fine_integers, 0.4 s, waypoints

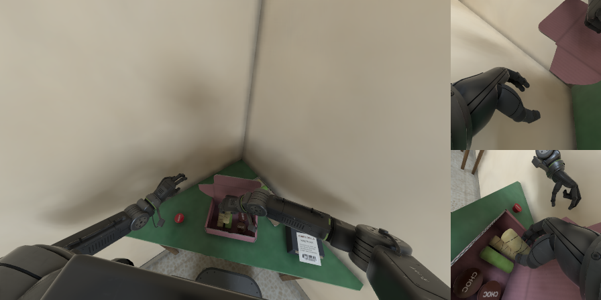R 373 51 114, 12 6 -99, 2 100 6, 22, tips 13 21 104, 20 56 105, 5 55 105, -9 35 50, -18 34 45. L 431 272 181, 74 -23 -64, -53 39 -75, 50, tips 13 -8 104, 20 -70 105, 6 -71 105, -8 -34 55, -18 -33 50. Base. Camera 131 17 770, 67 13 -74, 19 -98 0
37310,5090,11440,435,30168,956,2223,1269,2070,10402,2013,5576,10490,534,5529,10532,-872,3507,4984,-1811,3389,4548,43078,27231,18099,-12160,20850,-8357,5004,1282,-777,10434,2014,-7007,10540,555,-7076,10531,-849,-3377,5513,-1763,-3260,4974,0,0,0

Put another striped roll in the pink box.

37457,6149,11024,-149,30196,765,748,1222,2594,10299,1988,5379,10446,523,5229,10439,-888,3523,4971,-1773,3388,4536,43055,27192,18119,-12146,20851,-8360,5025,1288,-786,10436,2010,-6979,10540,553,-7092,10534,-854,-3384,5510,-1743,-3265,4947,1,-2,0
